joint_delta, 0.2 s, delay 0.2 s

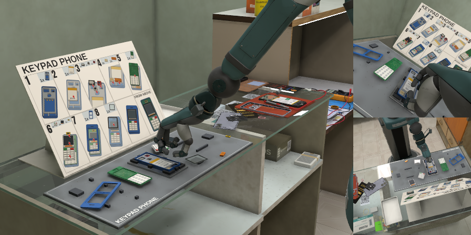R joints -4 22 122 -3 19, 579 66 44, 4 20 -98, 98 -18 0, 4, tips 17 33 106, 18 61 108, 7 43 74. Torso joints 675. Camera 74 1033 534, 43 -84 -33, -89 -45 -1

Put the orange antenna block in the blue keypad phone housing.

R552464560471485505t500496500i499504500m500500500
